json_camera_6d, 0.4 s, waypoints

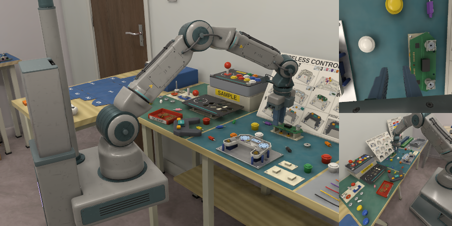R 417 30 1409, 3 88 48, 77 -33 55, 24. Base. Camera 649, -5 -93 -37
{"arm": {"position": [0.417, 0.030, 1.409], "rotation": [-0.638, -0.354, 0.684, 0.770, -0.329, 0.547], "gripper": 0.024}, "base": [0.000, 0.000, 0.000]}

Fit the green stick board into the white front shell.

{"arm": {"position": [0.466, 0.026, 1.447], "rotation": [-0.622, -0.259, 0.739, 0.781, -0.271, 0.562], "gripper": 0.024}, "base": [0.000, 0.000, 0.000]}
